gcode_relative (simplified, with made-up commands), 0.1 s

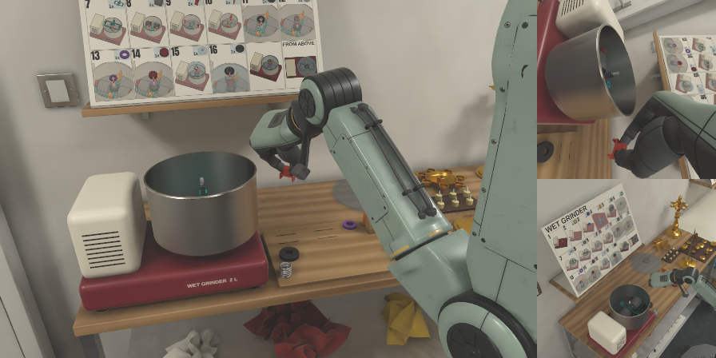R 447 -263 244, 5 -60 -80, 99 -6 10, 0, tips 19 42 148, 22 69 150, 8 54 76, -14 52 68. Base. Camera 115 381 562, 45 -78 -43, -87 -49 -3

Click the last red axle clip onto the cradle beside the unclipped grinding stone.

G91 G1 X11.1 Y3.9 Z9.0 A-0.3 B-0.8 C-4.1 S0.0
